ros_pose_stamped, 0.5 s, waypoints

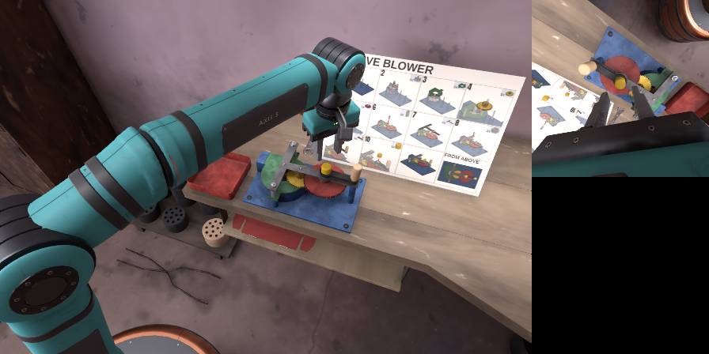R 732 -107 979, 0 0 -100, -88 48 0, 40. Camera 235 -382 1583, 45 44 -77, 63 -78 -7
pose: {position: {x: 0.7323, y: -0.1074, z: 0.9788}, orientation: {x: 0.512, y: -0.859, z: -0.002, w: 0.000}}
gripper: {position: 0.0400}

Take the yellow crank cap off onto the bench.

pose: {position: {x: 0.7330, y: -0.1064, z: 0.9215}, orientation: {x: 0.512, y: -0.859, z: -0.002, w: 0.000}}
